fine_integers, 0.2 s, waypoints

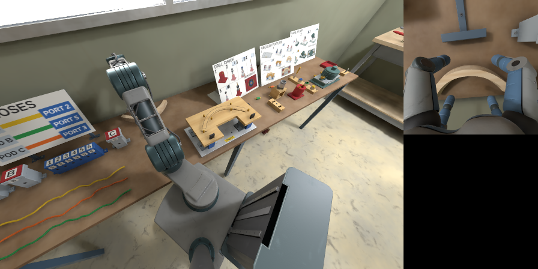R 646 -185 951, -3 0 -100, 97 24 -3, 124, tips 0 -70 158, 71 0 158, 0 72 158, -70 0 158. Base. Head -55 55. Camera -19 104 1545, 33 -47 -82, -82 -57 0
64591,-18530,95122,-19216,-24580,269,12362,0,-7045,15794,7128,0,15766,0,7217,15793,-6965,0,15760,0,0,0,-9601,9631

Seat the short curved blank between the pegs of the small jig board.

65479,-20630,91910,-18146,-25658,105,10532,0,-5945,15794,6028,0,15766,0,6117,15793,-5765,0,15760,-4,0,0,-9599,9631
